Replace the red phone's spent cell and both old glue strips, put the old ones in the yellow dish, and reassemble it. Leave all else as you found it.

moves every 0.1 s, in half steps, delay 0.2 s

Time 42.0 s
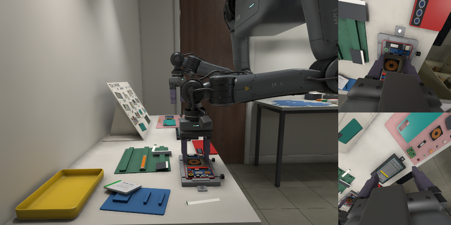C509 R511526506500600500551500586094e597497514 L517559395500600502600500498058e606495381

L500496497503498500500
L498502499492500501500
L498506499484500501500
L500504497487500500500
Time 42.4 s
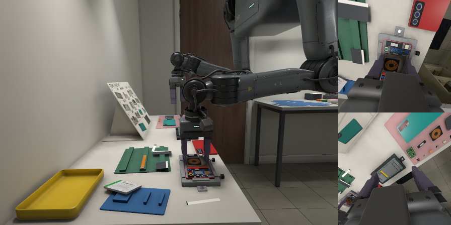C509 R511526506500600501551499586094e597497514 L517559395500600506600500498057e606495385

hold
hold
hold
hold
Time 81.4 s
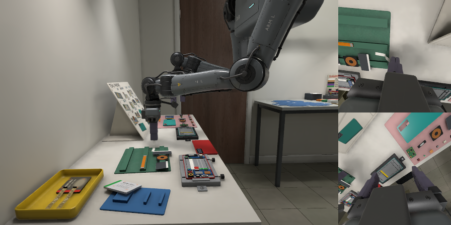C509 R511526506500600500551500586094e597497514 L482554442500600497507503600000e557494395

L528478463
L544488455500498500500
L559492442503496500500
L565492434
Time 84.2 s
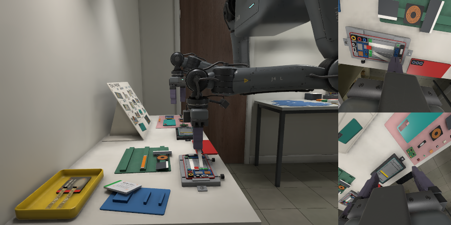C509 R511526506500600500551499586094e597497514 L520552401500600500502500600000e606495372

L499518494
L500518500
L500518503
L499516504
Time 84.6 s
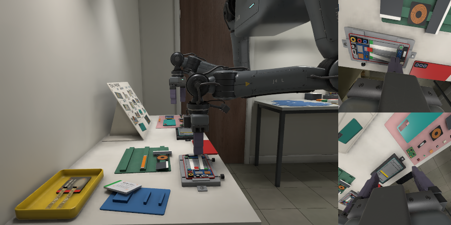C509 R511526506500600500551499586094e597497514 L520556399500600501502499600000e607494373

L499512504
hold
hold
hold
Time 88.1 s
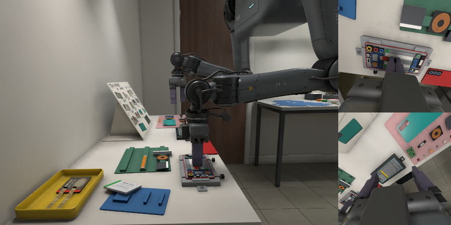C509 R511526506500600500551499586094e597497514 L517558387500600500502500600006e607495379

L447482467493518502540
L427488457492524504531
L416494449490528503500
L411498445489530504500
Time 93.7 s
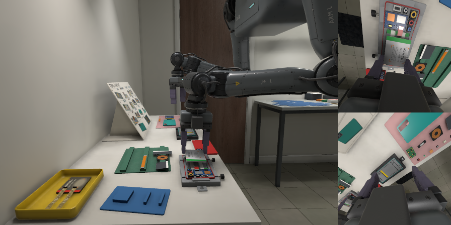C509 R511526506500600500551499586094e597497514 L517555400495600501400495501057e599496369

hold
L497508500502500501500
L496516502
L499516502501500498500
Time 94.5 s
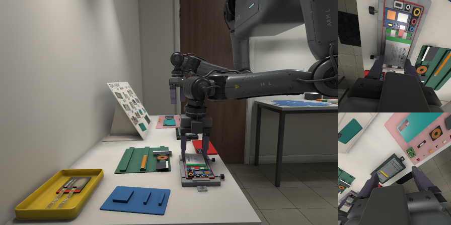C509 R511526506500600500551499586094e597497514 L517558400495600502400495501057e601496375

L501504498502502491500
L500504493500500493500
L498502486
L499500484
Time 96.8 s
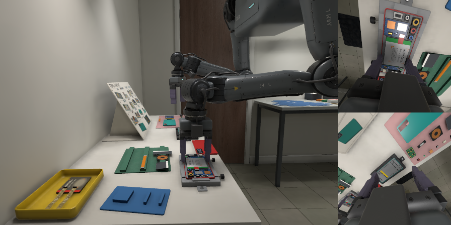C509 R511526506500600500551499586094e597497514 L517559395500600501400500501065e600496373

hold
L500500500500500500489
L500500500
hold
hold
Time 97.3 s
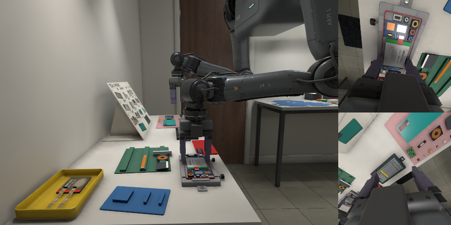C509 R511526506500600500551499586094e597497514 L517559395500600500400500501065e599496373

hold
hold
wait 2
L499500502503500500500
hold
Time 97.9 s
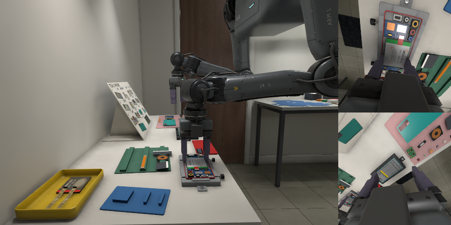C509 R511526506500600500551499586094e597497514 L517559395500600500400500502057e599496373

L500500503
L499502504
hold
hold
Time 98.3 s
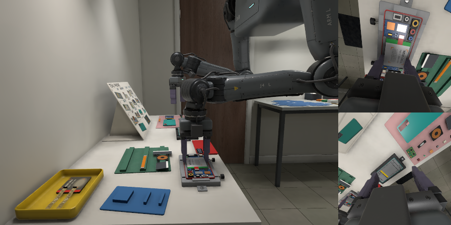C509 R511526506500600500551500586094e597497514 L517559395500600501400500501057e600496374

hold
L500502500502500501508
hold
hold
hold
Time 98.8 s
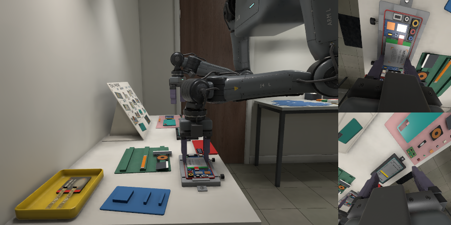C509 R511526506500600500551499586094e597497514 L517559395499600501400499502057e600496374

hold
hold
hold
hold
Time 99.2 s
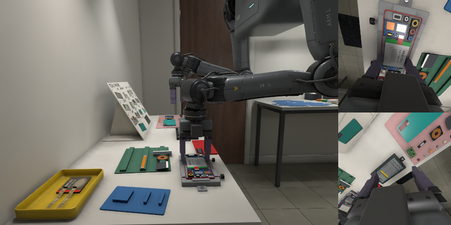C509 R511526506500600500551499586094e597497514 L517559395500600501400499502065e600496375

L500492500
L500482500500500500460
L487476498500500500460
L471476496500498500460
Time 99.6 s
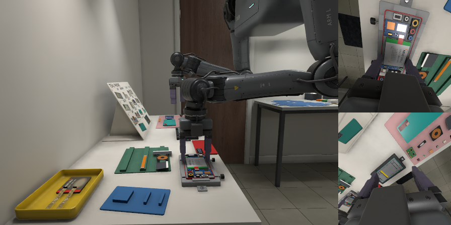C509 R511526506500600500551499586094e597497514 L517557395500600501400500502065e599496372

L446480495
L428488493
L413494492500498500465
L404496491500496500500
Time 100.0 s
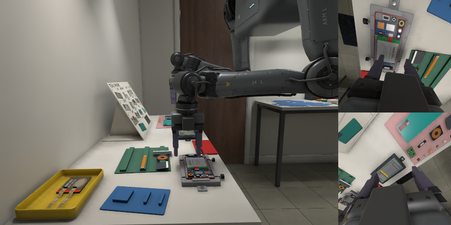C509 R511526506500600500551499586094e597497514 L506553394500600501400500501044e589498372

L404500491
L407504490498498499500
L422512491497498500500
L438518493499498502500
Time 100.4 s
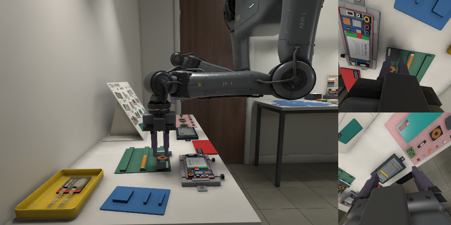C509 R511526506500600501551499586094e597497514 L485553392501600501400501499023e570498379

L465520496
L486518499
L497512498
hold
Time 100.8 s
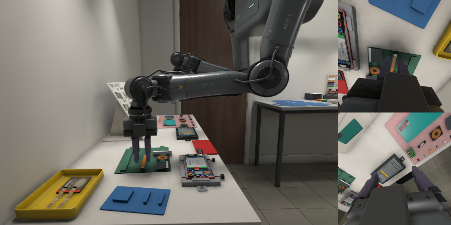C509 R511526506500600501551499586094e597497514 L476557391500600500400500498023e562496384

hold
hold
L502508501500500500492
L503516502
L502518504
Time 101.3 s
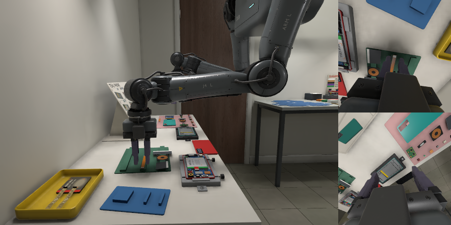C509 R511526506500600500551499586094e597497514 L476558391500600500400500498023e562496385

L499514502
L498508499
hold
L501502498500500500494
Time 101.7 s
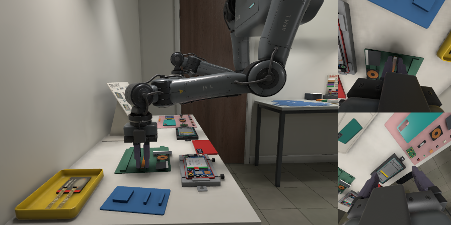C509 R511526506500600500551499586094e597497514 L476561391500600500400500498015e562496387

hold
hold
hold
hold
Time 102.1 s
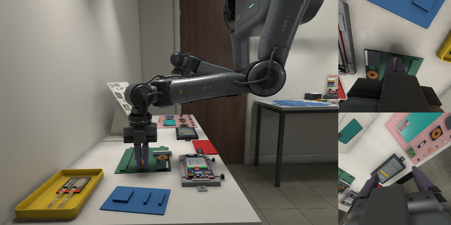C509 R511526506500600500551499586094e597497514 L476561391500600500400500498010e562496387

hold
hold
L500492500
L503480500
L514466495
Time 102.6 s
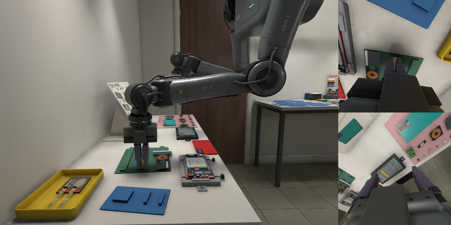C509 R511526506500600500551499586094e597497514 L476561391500600500400500498010e562496386

L533462492500502500500
L562470487
L583482483500502500500
L597492481
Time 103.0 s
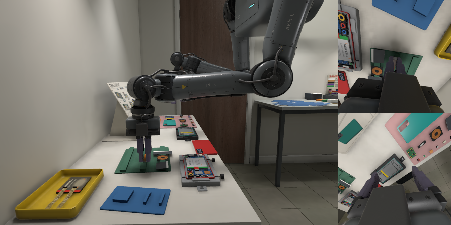C509 R510526506500600500551500586094e597497514 L481554390500600500400500499010e570498379

L601498479500502500500
L602502477
L600504477501502498500
L587508481
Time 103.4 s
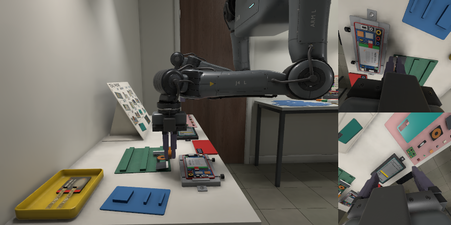C509 R511526506500600500551500586094e597497514 L503552385499600500400499500010e591497371

L571512486498502499500
L544514491
L522516494
L508510499
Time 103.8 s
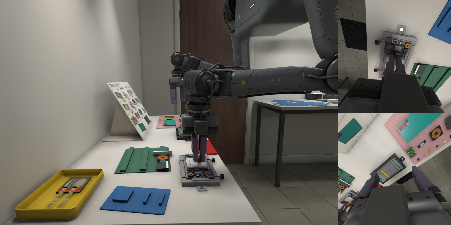C509 R511526506500600500551499586094e597497514 L521554382500600500400500501010e606494371

hold
hold
hold
L498506499503500500500
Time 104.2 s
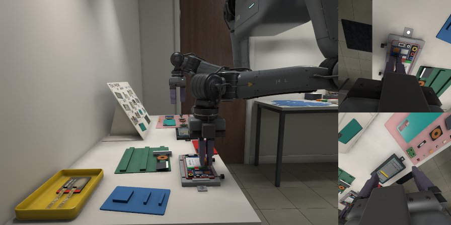C509 R511526506500600500551499586094e597497514 L522556381500600500400500501010e608494373

L498512499504500501500
L499512502
L500510500500500500505
L501506498
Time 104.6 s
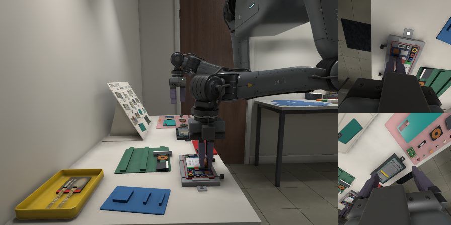C509 R511526506500600501551499586094e597497514 L522557381500600502400500501010e608494378

L500502500
hold
hold
hold
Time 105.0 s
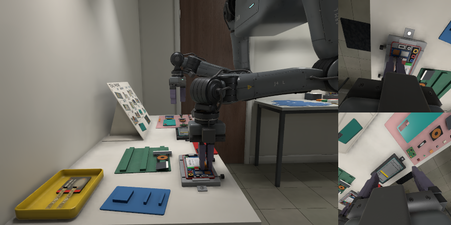C509 R511526506500600501551499586094e597497514 L522558381500600502400500501013e608494379

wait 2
L500492500500502500500
L500486500500504500540
L500490500500514500540
L502496501502526501540
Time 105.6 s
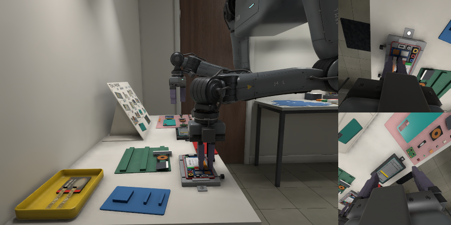C509 R511526506500600500551499586094e597497514 L522557381500600502400500502015e608494377

L503500502502542501540
L502500504502558501540
L502500501502568501529
L502500501500572503500
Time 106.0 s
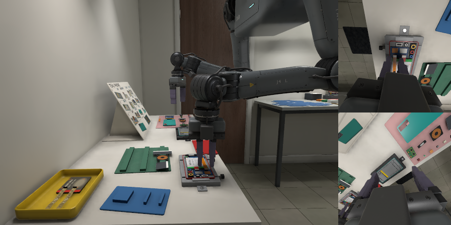C509 R511526506500600500551499586094e597497514 L523556381500600502404499528036e610494379

L503500502500572503500
L505500504500572503500
L502500504500572503500
L502500504502572501500
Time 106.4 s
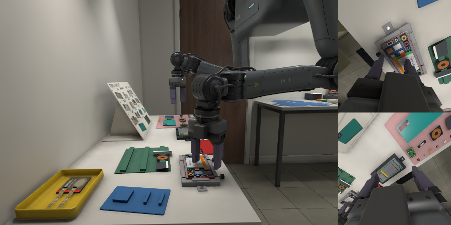C509 R511526506500600500551499586094e597497514 L523556382500600503433497574058e612493382

L503500502502568501500
L503500502500562503500
L502502501500548503500
L502502501502532501500
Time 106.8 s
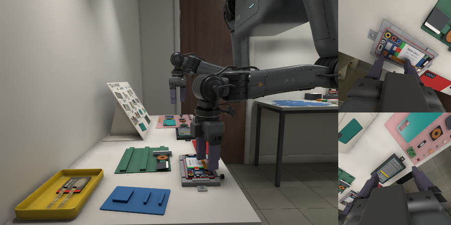C509 R511526506500600500551499586094e597497514 L524556383500600504480496598058e614492385

L500508500502516501500
L500514500
L502514501
L503510500498500499500
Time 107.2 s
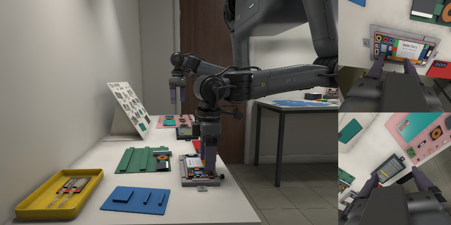C509 R511526506500600500551499586094e597497514 L524558383500600505502495600058e614492387

L504514501
L507520500
L509524502
L510526503
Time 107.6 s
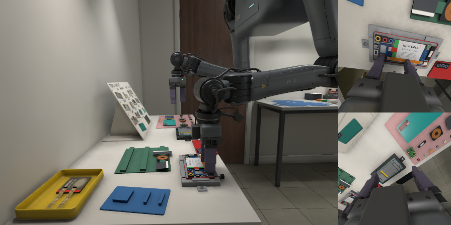C509 R511526506500600500551500586094e597497514 L524558383500600504502496600058e614492385

L510528503
hold
L510526503502500497500
hold
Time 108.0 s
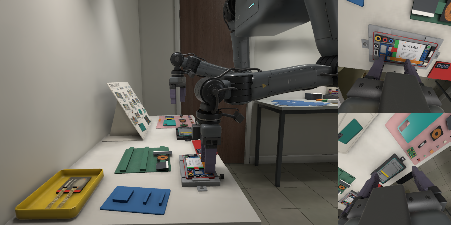C509 R510526506500600500551500586094e597497514 L524559383499600503502497600058e615492384

hold
L507518500
L504510501
L502500501
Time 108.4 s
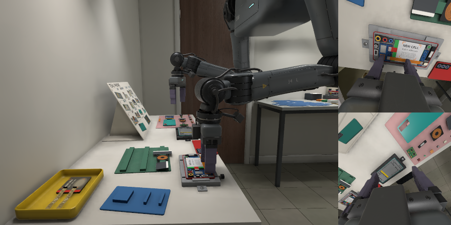C509 R510526506500600500551500586094e597497514 L524559383499600502502498600058e615492384

L500492500504498498487
L497480500504496498500
L493474502503492500500
L484478505501480498500
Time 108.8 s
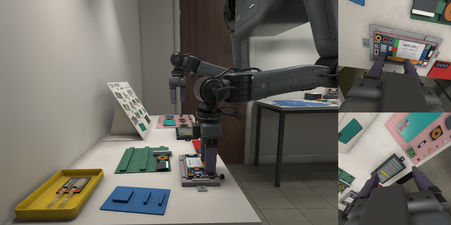C509 R511526506500600500551499586094e597497514 L524556383500600504501496600058e614492386

L474484508498466496500
L463492510496452495500
L457496510496440495500
L455498514498434493500
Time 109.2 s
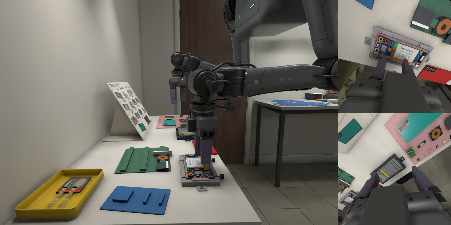C509 R511526506500600500551499586094e597497514 L519553384501600503476497597045e608494381

L452500514498432493500
L452500514496434495500
L452500514495434496500
L452502514494432495500
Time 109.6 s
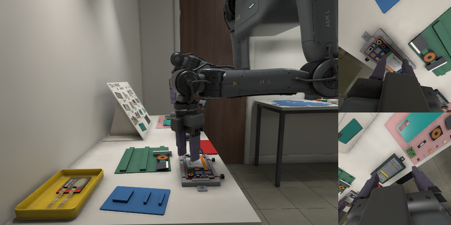C509 R511526506500600501551499586094e597497514 L508552387505600503431501572045e594497377

L452502514495432494500
L452500514494434495500
L456504515495438496500
L464514511495450496500
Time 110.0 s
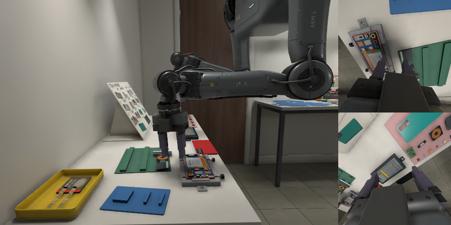C509 R511526506500600501551499586094e597497514 L497553391508600501404507528045e579498375

L473520510497462498500
L484522505497476500500
L494520501497490500500
L500512500
